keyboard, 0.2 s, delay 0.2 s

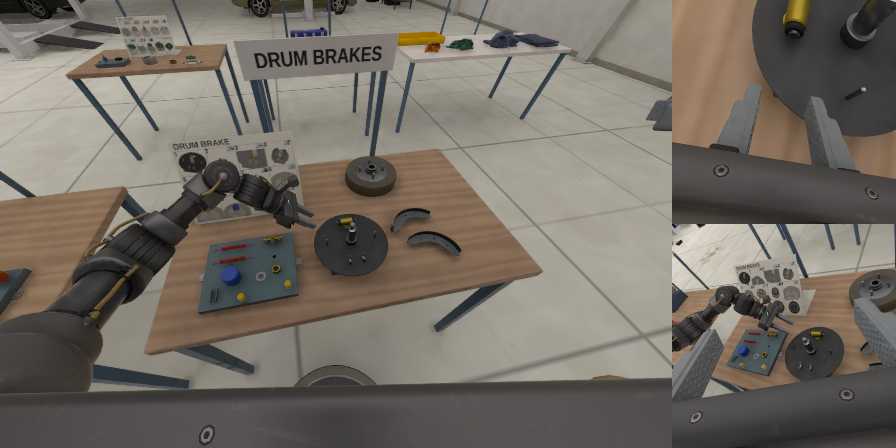R 335 104 225, -67 29 69, 74 23 63, 110. L -81 554 466, 68 72 14, 20 1 -98, 38. Base. Head -1 51. Camera 644, 0 78 63, 100 0 0

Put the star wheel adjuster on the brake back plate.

L> a43 f5 s8
